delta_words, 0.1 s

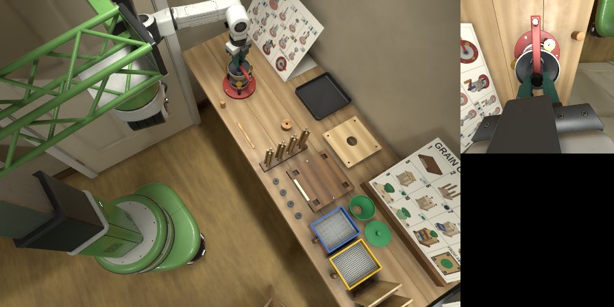R -6 1027 826, 0 100 0, -78 0 -63, 23. Base. Camera 1203, -4 93 37, 100 4 0

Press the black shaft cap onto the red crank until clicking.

R right 0 open 14 B500500500
